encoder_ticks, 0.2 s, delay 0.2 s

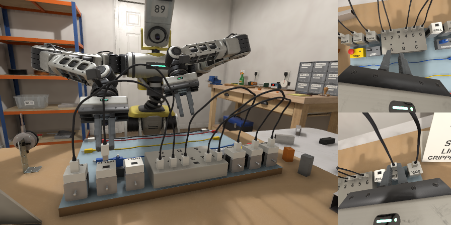R joints 92 47 -102 98 -137 51 69, 619 -210 128, 76 5 -64, 6 -100 0, 15. L joints 107 16 -104 105 -113 80 76, 498 19 168, 59 5 -81, -20 -96 -21, 22. Torso joints 314. Base. Camera 1002 -168 285, -94 25 -22, 25 97 3
3093,2584,885,3167,490,2629,2830,15,3265,2235,864,3239,759,2954,2918,22,314,0,0,2048

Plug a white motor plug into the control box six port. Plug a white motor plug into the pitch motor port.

3088,2578,886,3153,490,2620,2825,0,3288,2283,876,3276,815,2972,2846,22,314,0,0,2048
